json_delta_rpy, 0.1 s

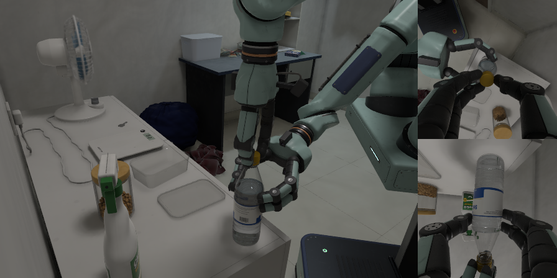R 516 427 123, 52 78 -34, -83 56 0, 53, tips 0 -39 176, 15 36 177, -15 36 177. L 523 430 219, 0 0 -100, 21 98 0, 18, tips 0 23 176, 15 -19 177, -15 -16 178. Camera 511 961 510, 16 -88 -45, -98 -18 1

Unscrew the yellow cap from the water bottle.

{"right": {"grip": 0.25}, "left": {"grip": 0.02}}
